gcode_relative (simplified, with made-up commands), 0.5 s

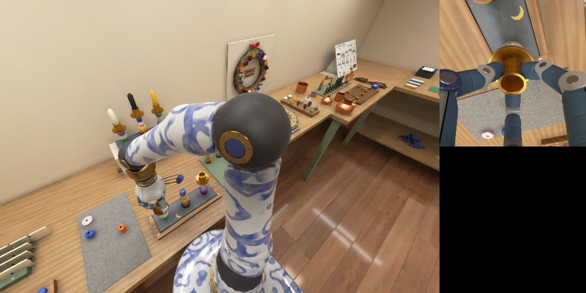R 366 96 123, 0 1 -100, -64 77 0, 21, tips 0 -19 146, 16 9 146, -16 10 146. Base. Camera 6 102 682, 58 -43 -69, -60 -80 0

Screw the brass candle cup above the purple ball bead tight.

G91 G1 X-0.7 Y-0.4 Z-0.3 A0.1 B-0.1 C-60.3 S19.3
M100 (thumb) 0.0 1.1 -1.1
M100 (index) -1.2 -0.9 -2.1
M100 (middle) 0.9 -0.1 -2.0
